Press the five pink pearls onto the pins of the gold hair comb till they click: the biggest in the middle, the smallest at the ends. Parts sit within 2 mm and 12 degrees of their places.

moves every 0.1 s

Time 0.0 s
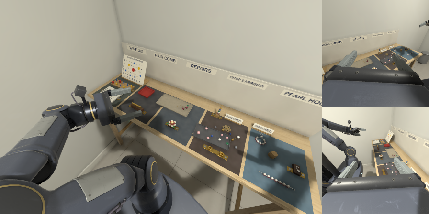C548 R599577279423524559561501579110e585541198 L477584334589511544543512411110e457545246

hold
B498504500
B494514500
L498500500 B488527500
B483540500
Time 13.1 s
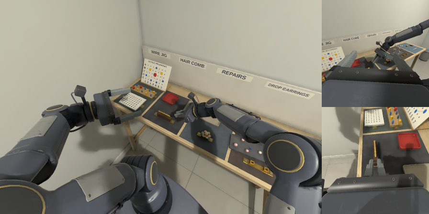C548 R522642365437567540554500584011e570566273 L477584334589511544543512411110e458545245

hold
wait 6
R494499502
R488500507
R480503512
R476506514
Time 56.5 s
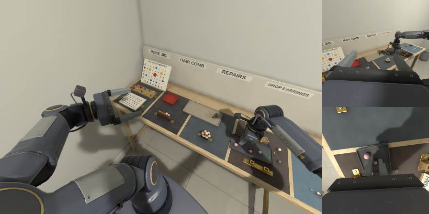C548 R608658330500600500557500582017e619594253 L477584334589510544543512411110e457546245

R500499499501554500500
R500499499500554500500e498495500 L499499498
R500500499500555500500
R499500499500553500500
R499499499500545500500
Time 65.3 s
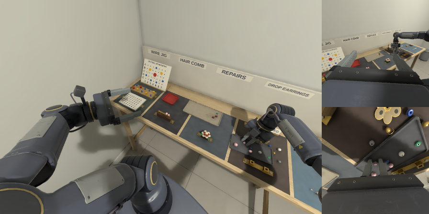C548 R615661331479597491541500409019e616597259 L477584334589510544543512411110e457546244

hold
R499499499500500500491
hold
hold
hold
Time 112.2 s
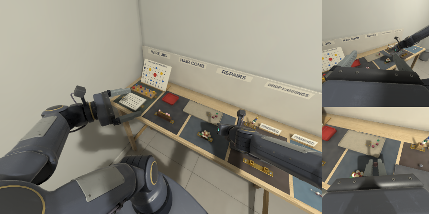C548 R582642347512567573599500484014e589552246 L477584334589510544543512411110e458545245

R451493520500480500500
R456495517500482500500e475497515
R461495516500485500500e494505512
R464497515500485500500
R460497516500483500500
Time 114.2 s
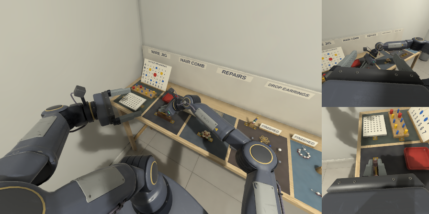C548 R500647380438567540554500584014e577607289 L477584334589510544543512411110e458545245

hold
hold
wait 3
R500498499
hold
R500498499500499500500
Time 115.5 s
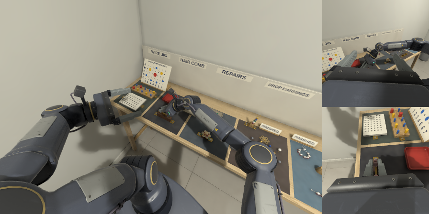C548 R500648380437567540554500584014e577607289 L477584334589510544543512411110e458545245

R500504499
hold
hold
hold
R500501499
R500503499
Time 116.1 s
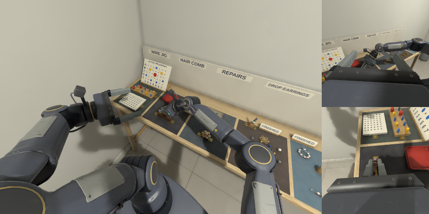C548 R500649380437567540554500584014e577608289 L477584334589510544543512411110e458545245

hold
hold
R500503499
R500506499
R500507499
R500508499
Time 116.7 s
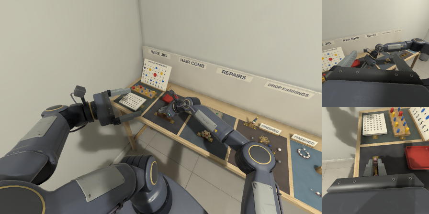C548 R500650380437566540554500584014e578609290 L477584334589510544543512411110e458545245

hold
hold
R500503499
R500500499500500499512
R500499499
hold
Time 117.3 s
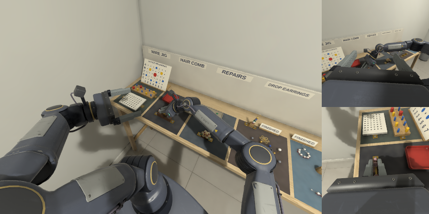C548 R500650380437567540554500584014e578609289 L477584334589510544543512411110e458545245

hold
hold
hold
hold
hold
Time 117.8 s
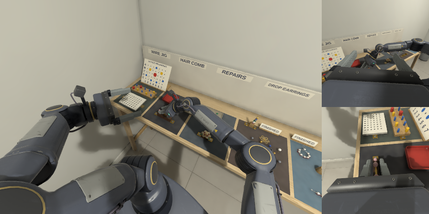C548 R500650380437567540554500584026e578609289 L477584334589510544543512411110e458545245

R501492498
R505484496
R516482490500503500500
R528485484500505500500
R539488478500507500500e540478477
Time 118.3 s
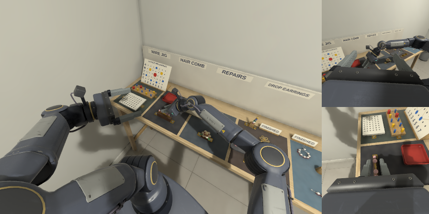C548 R506644376439567542557500582026e585604286 L477584334589510544543512411110e458545245

R547490474499508500500
R550493472499509500500
R550495472500508500500
R549497472500508500500
R550497472499509500500
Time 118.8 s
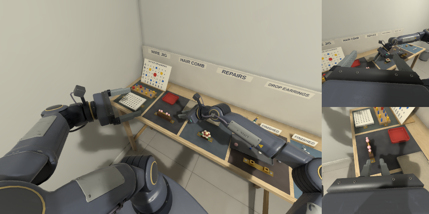C548 R529640364445567550568500574026e607593268 L477583334589510544543512410110e458545245

R550498472499509500500
R550499472500508499500
R549500472500508499500
R551501472499509500500
R551502472499509500500e519492457
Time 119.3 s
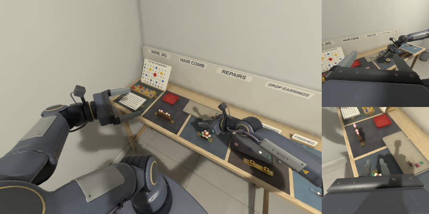C548 R557640349455568559580500561026e621587247 L477583334589510544543512410110e458545245

R551503473500509500500e517493456
R550504473500508500500
R551506473500509500500
R549508474499509500500
R548509475499508499500
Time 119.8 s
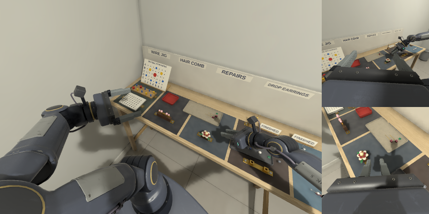C548 R584643335466568565588500547026e628587224 L477584334589510544543512410110e457545245

R542511478500507499500
R536513482500507500500
R524514489500505500500
R515513494
R506510498
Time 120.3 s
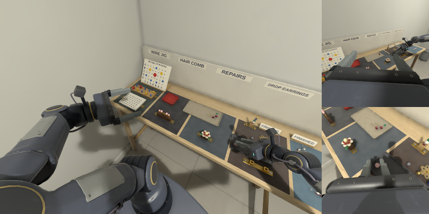C548 R600650327472568568593500538026e631591213 L477584334589510544543512411110e457545245

R502506500
hold
R499500500500501500500
hold
hold
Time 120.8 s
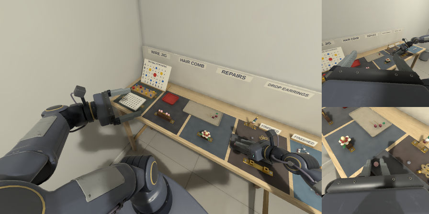C548 R601652327473568568593500537026e631591213 L477584334589510544543512411110e457545245

hold
hold
hold
R499500500
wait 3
R499506502
R498513504
R498517505
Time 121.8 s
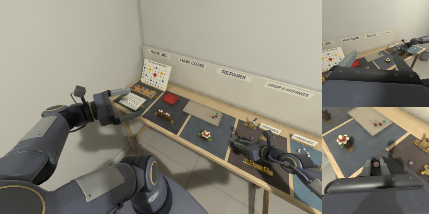C548 R601655328473568568593500537026e631593215 L477584334589510544543512411110e457545245

R499515504
R499511503
R499506501
R499502500
hold
R499500500500500500474
hold
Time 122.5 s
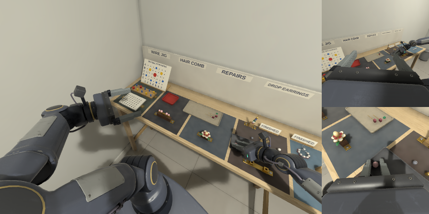C548 R600660330473568568593500537026e632595217 L477584334589510544543512411110e457545245

hold
R500499499
hold
hold
hold
hold
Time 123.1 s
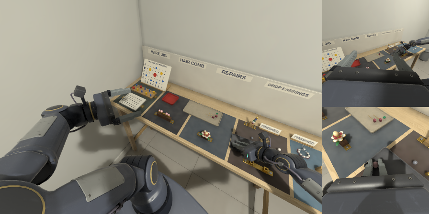C548 R600660330473568568593500537016e632595217 L477584334589510544543512411110e457545245

R499491500
R497483501500499500500
R489476504500497500500
R480472509500495500500
R467473515500493500500
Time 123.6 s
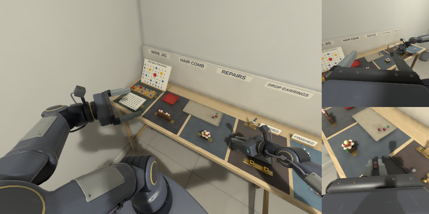C548 R595650333469568567591500542016e631592219 L477584334589510544543512411110e457545245

R457475520500492500500e490486530
R452481523500491500500
R450485524500491500500
R450489524500491500500
R450490524501491500500
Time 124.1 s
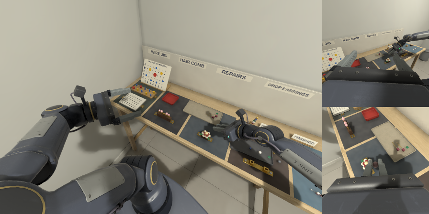C548 R570642345459568560583500556016e625588237 L477584334589510544543512411110e458545245

R450492524501491500500
R449493524500491500500
R449495524500491500500
R449496524501491500500
R450498523501491500500
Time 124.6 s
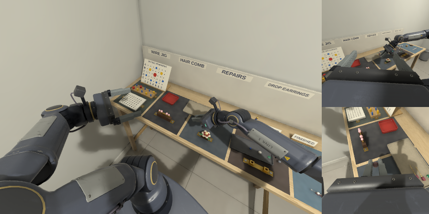C548 R546639357450568554574500568016e615591258 L477584334589511544543512411110e458545245

R450499523500491500500
R450500523500491500500
R449501524501491500500
R450502524501492500500
R452504522500492500500
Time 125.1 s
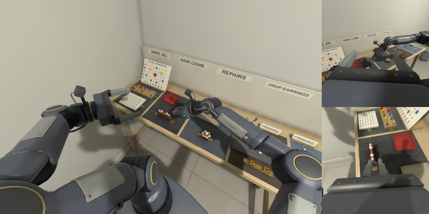C548 R517640371442568544560500580016e597598278 L477584334589511544543512411110e458545245

R456507519500492500500
R465509516501494500500
R476511511501496500500
R487510506
R495507502
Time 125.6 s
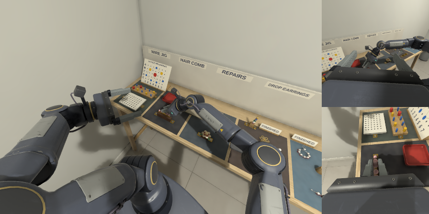C548 R504646377438568539554500584016e581605288 L477584334589510544543512411110e458545245

R499505500
hold
hold
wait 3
R501499498
hold
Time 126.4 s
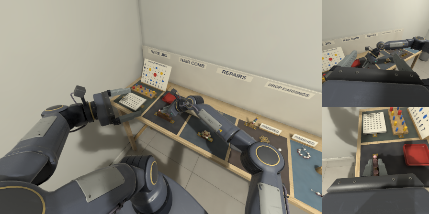C548 R504647377438568539554500584016e581606288 L477584334589510544543512411110e458545245

R501499498
hold
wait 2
R500501499
R500503499
R500504499
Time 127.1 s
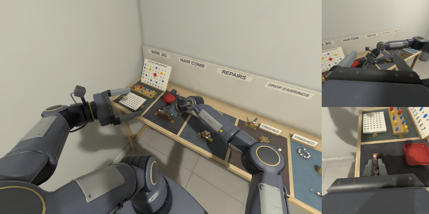C548 R504647377438568539554500584016e581606288 L477584334589510544543512411110e458545245

R500504499
hold
hold
hold
R500501498
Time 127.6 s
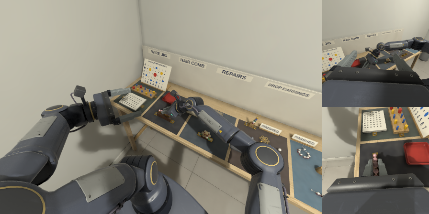C548 R504649377438568539554500584016e581607288 L477584334589510544543512411110e458545245

R500503499
hold
hold
R500503499
R500506498
R500507498
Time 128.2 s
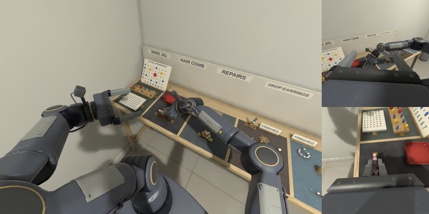C548 R504650378438568540554500584016e582608288 L477584334589510544543512411110e458545245

R500508499
hold
hold
R500504499
R500500499499500499512
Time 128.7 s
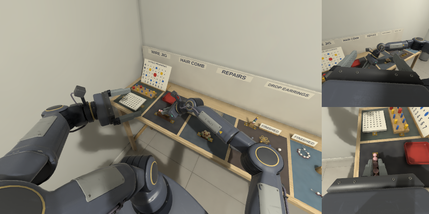C548 R504650378438568540554500584016e582608288 L477584334589510544543512411110e458545245

hold
hold
R500499499
hold
hold
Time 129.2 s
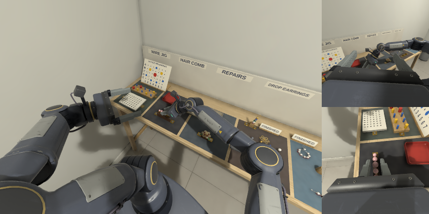C548 R504650377438568539554500584028e582608288 L477584334589510544543512411110e458545245

hold
hold
hold
hold
R501492499
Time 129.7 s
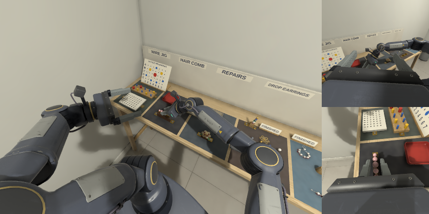C548 R504650377438568539554500584028e582608288 L477584334589510544543512411110e458545245

R502484498e500488498
R506476493
R511473487
R521471480
R526473474
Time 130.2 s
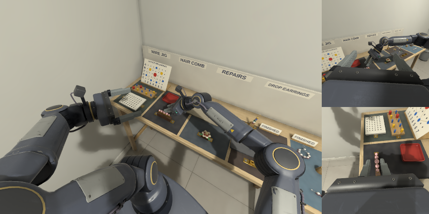C548 R510637372439568540554500584028e587599284 L477584334589510544543512411110e458545245

R527479473
R524484475
R518490482
R513494487
R506498493
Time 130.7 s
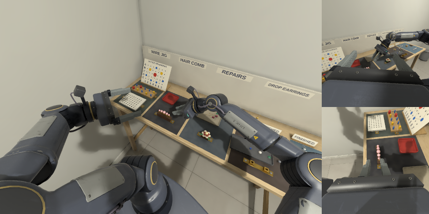C548 R520631362438568540554500584028e600594275 L477584334589510544543512410110e458545245

hold
R500499498
hold
hold
hold
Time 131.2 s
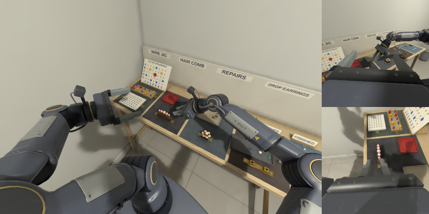C548 R520631362438568539554500584028e600594274 L477584334589510544543512411110e458545245

hold
hold
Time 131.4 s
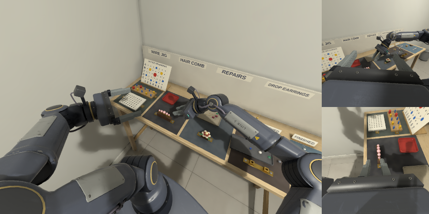C548 R520631362438568539554500584028e600594274 L477584334589510544543512411110e458545245

hold
hold
hold
hold
hold
R500499499
done
